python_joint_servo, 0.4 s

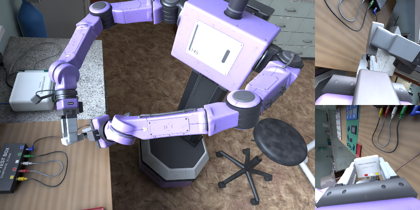R joints 71 49 99 81 98 42 22, 669 -166 907, 48 64 -60, -10 -64 -76, 65. L joints 90 -1 67 51 -27 -46 26, 610 -151 886, 9 -68 -73, -27 -72 64, 10. Torso joints 727. Camera 853 205 1548, -59 -30 -75, -61 77 17
right.servo_j([1.239, 0.859, 1.736, 1.410, 1.719, 0.730, 0.387])
right.gripper.move(0.065)
left.servo_j([1.571, -0.011, 1.171, 0.889, -0.475, -0.808, 0.458])
left.gripper.move(0.010)
torso.move(0.727)

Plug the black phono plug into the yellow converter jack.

right.servo_j([1.237, 0.864, 1.737, 1.420, 1.731, 0.745, 0.383])
right.gripper.move(0.055)
left.servo_j([1.563, -0.031, 1.175, 0.849, -0.474, -0.811, 0.450])
left.gripper.move(0.000)
